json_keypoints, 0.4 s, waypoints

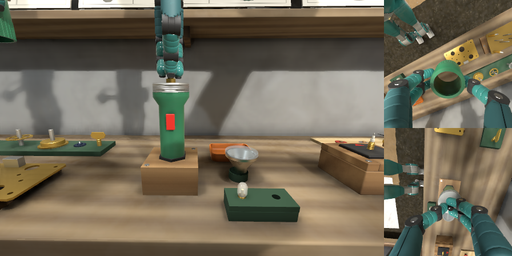R 441 30 181, 0 2 -100, 99 15 0, 0, tips 0 -8 145, 12 5 146, -12 8 147. L 401 239 248, 0 0 -100, 52 85 0, 51, tips 0 35 145, 12 -33 147, -12 -33 146. Base. Head 0 14. Camera 188 0 155, 97 0 -24, 0 -100 0
{"right": {"points": [441.3, 27.7, 301.5, 431.5, 28.3, 181.5, 451.2, 31.3, 181.5], "thumb": [0.0, -7.8, 145.1], "index": [11.5, 4.8, 145.7], "middle": [-11.5, 7.9, 146.8]}, "left": {"points": [401.4, 239.5, 367.8, 419.9, 269.5, 247.7, 382.9, 209.2, 247.8], "thumb": [0.0, 34.6, 145.4], "index": [11.5, -33.4, 146.5], "middle": [-11.5, -32.9, 146.4]}, "base": [0.0, 0.0, 0.000], "head": [-0.001, 0.244]}

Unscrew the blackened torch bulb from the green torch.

{"right": {"points": [444.2, 24.4, 301.4, 439.4, 16.8, 181.3, 448.7, 34.8, 181.5], "thumb": [0.0, -0.7, 141.7], "index": [11.5, -0.2, 143.7], "middle": [-11.5, 0.4, 143.7]}, "left": {"points": [401.6, 239.1, 367.7, 416.2, 262.9, 247.7, 386.8, 215.0, 247.8], "thumb": [0.0, 12.4, 139.5], "index": [11.5, -16.4, 143.1], "middle": [-11.5, -16.0, 143.2]}, "base": [-0.2, 0.1, 0.000]}
